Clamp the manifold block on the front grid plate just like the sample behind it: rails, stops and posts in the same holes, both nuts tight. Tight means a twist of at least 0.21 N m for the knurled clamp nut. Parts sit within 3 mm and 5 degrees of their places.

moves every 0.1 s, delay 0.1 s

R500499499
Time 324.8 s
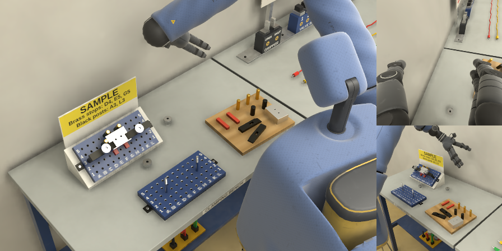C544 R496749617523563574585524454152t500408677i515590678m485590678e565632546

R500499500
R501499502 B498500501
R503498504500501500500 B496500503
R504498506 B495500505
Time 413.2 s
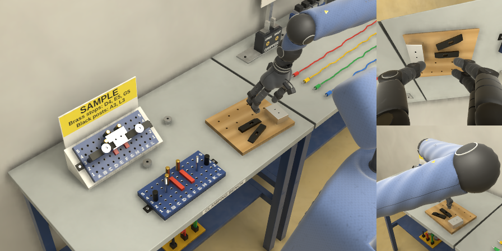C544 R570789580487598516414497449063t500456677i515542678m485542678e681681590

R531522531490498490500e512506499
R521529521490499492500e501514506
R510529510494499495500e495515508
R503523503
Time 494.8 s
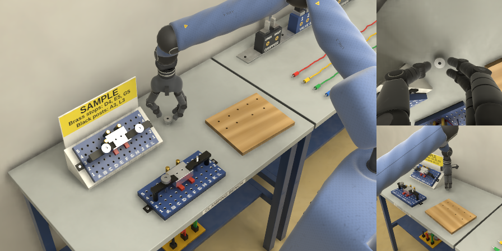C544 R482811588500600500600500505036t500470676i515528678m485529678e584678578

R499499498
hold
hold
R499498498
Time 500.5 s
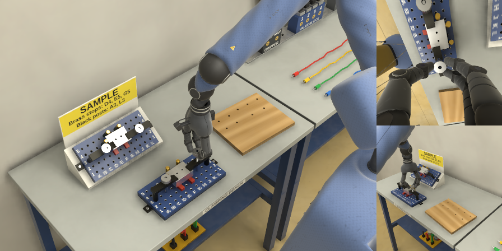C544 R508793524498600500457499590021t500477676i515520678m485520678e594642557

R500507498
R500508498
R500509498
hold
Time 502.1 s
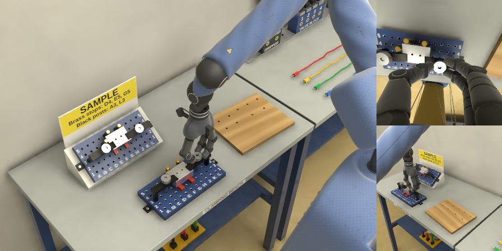C544 R508798524499600500575500567021t500476676i515519678m485520678e592653566

R500500500500550499500
R500500500500550500500e500513511
R501499500500550500500
R501499500500550499500
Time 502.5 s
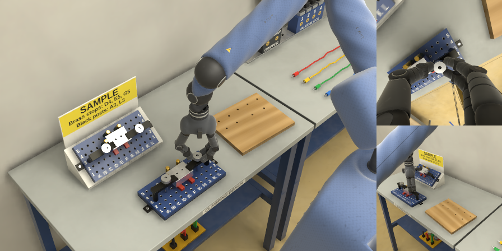C544 R508798524499600501600501499021t500477676i515519678m485520678e592658570

R501500500500550499500e500513509
R501500500500550500500
R501499499500549500500
R501499500500550499500e500513508
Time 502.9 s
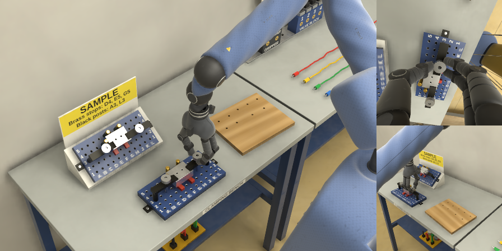C544 R508798524500600500574500433021t500477676i515519678m485520678e593663574

R501500500500550499500
R501499499500550499500e500512508
R501499500500550499500
R501499499500549499500
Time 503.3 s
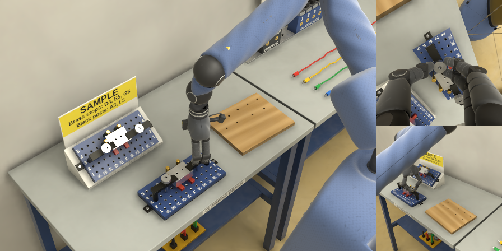C544 R508798524501600500510500400021t500477676i515520678m485520678e593668577

R501499499500549500500e502513508
R501499499501550500500
R501499499500550499500e501512507
R501499499500550499500
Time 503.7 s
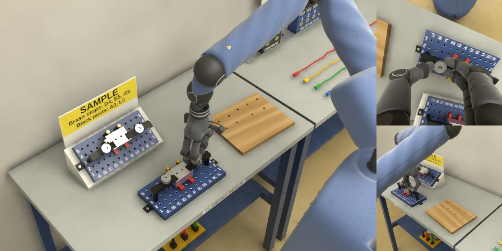C544 R508798524500600500441500419021t500478676i515520678m485521678e593673580

R501499499500549500500e502512507
R500499499500549500500
R500499499500549499500e500512506
R500499499500550499500i500488496m500489497
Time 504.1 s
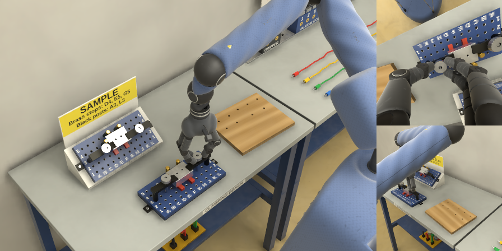C544 R509798524500600499402500479021t500478676i515521678m485521678e594678583

R500499499500537500500t500506498i500494498m500495498
R500499500500518500500t500500499i500501500m500501500
R500499500501493500500t500499500i500502500m500502500e500497499
R500499500501469500500t500498500i500503500m500503500
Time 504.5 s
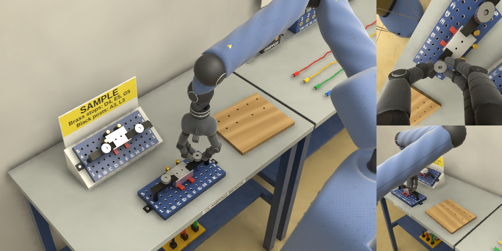C544 R509798524500600499402500521023t500476676i515522678m485522678e594682585

R500499499501454500500t500497500i500503500m500504500e500490495
R500499499500450500500t500496500i500503500m500504500
R499498499500450501500t500498500e501489495
R499498499500451501500m500502500
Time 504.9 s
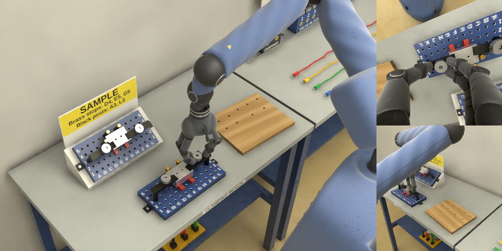C544 R509798524500600499410500457031t500473676i515526679m485526678e594678583

R499498499501451501500i500501499
R499499499501451501500t500499500m500501500e500491494
R499498499501451500500
R499499499500451500500e500490494
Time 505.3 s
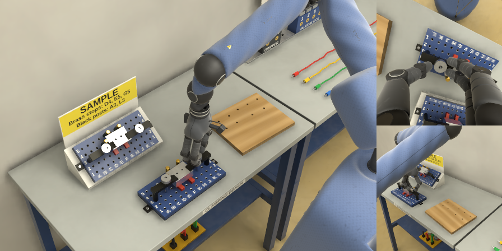C544 R508798525500600500461500408033t500472676i515527678m485527678e594673580

R499499498500451500500
R500499499500451501500
R499499498500451501500e500490494
R499499498501451501500
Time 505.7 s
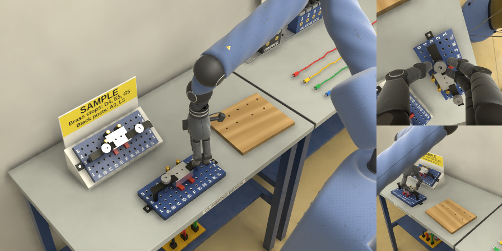C544 R508798525500600499532499405033t500471676i515527678m485527678e594669578

R499498498501451501500
R499499498500451500500e500490493
R499499498500451500500
R500499498501451501500
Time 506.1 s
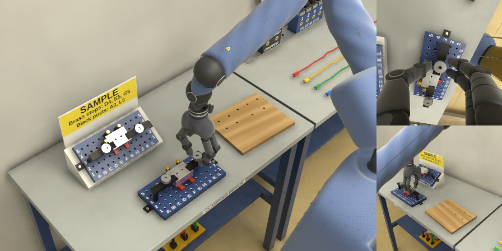C544 R508798524500600500587499451033t500471676i515527678m485527678e593664574

R500499497500450501500e500489492
R500499498500451500500
R500498498500451500500
R500499498500451501500e500490492
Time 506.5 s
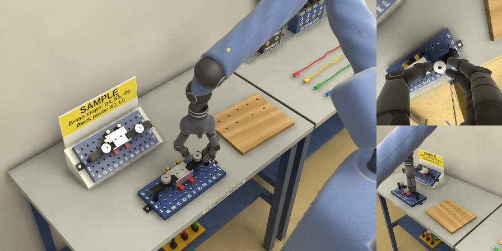C544 R508798524500600500598500522033t500471676i515527678m485527678e592658570

R500499498500451501500
R500498498501451501500
R501499498501451500500e499489491
R500499498500450500500
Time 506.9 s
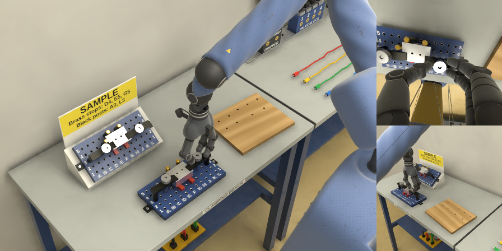C544 R508798524500600500558500581033t500471676i515527678m485527678e592653566

R500499498500451500500e499489490
R500499499500451501500
R501498499500451500500
R501499498500451500500e498489488
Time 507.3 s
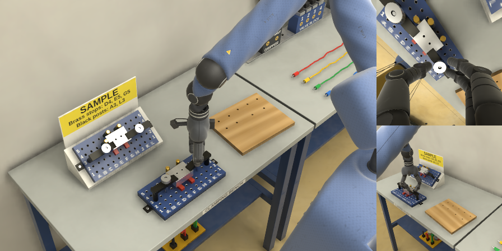C544 R508798524500600500489500599033t500471676i515527678m485527678e591648561

R500499499500452500500t500501501i500498501m500497500
R500499499500468500500t500504501i500496501m500495500
R501499499500488500500i500495500m500495500
Rt500505500i500494500m500495500
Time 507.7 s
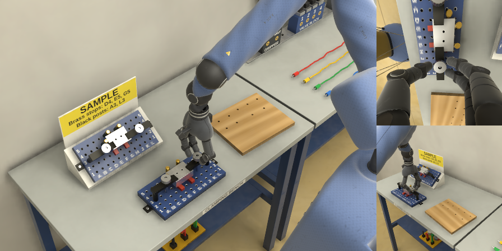C544 R508798524500600500438501579029t500474677i515525679m485524678e590644556

Rt500506500i500494500m500495500
Rt500501500i500494500m500495500
Rt500505498i500497499m500497499
R499499498500502500500t500510496i500493497m500493497
R500499498500517500500t500515494i500490496m500490496
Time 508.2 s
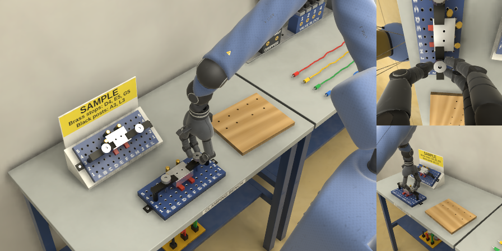C544 R508798524500600500438500579023t500476677i515521679m485521679e591644556

R499499498500536500500i500490496m500489496e501509510
R499499499500547500500t500515495i500489496
R499498499500549500500m500489496
R499498499500549500500e501513513
